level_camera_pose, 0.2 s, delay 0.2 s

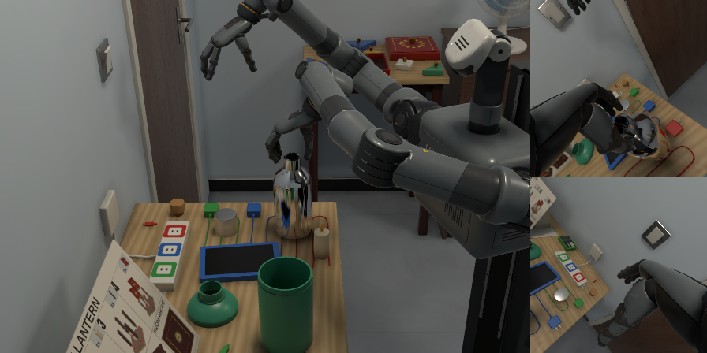R -112 634 1620, 0 100 0, -96 1 -28, 96, tips 17 -13 122, 29 106 123, 6 107 125, -18 107 121. L 38 805 1478, 0 100 0, 98 0 -21, 55, tips 17 -9 124, 27 -81 125, 6 -81 125, -16 -81 121. Camera 1818, -2 51 86, 100 4 0
R472658655500600500404501472096t500500500i500500500m500500500r500500500 L509701619500600500598500479055t500500500i500500500m500500500r500500500

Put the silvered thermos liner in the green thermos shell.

L509704620500600500597500478043t500495500i500508500m500508500r500508500
